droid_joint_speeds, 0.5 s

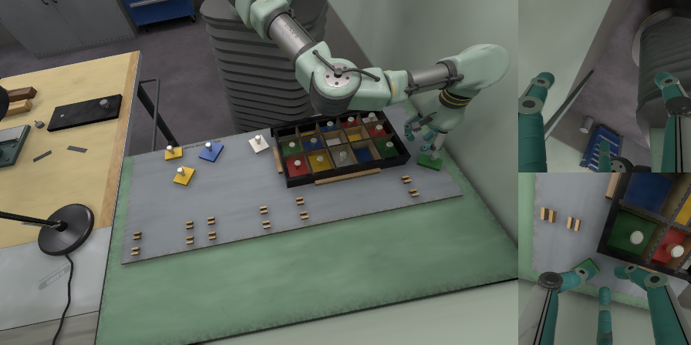R joints 70 43 -67 75 -144 116 61, 572 -337 96, -1 1 -100, -32 95 1, 30, tips 0 -23 146, 20 12 146, -20 12 146. L joints 158 12 -131 131 -60 85 -40, 264 158 353, -11 39 -91, 4 -92 -39, 142, tips 0 82 147, 71 -41 147, -71 -41 147. Torso joints 384. Base. Camera 347 -878 679, -26 45 -85, 93 34 -11

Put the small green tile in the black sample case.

[0.09, -0.20, -0.08, -0.50, 0.07, -0.15, -0.29, 0.79, 0.000, 0.000, 0.000, 0.000, 0.000, 0.000, 0.000, 0.000, 0.000, 0.00, 0.00, 0.01, 0.00, 0.00, 0.00, 0.00, 0.00, 0.000, 0.000, 0.000, 0.000, 0.000, 0.000, 0.000, 0.000, 0.000, 0.000, 0.000, 0.000, 0.000]
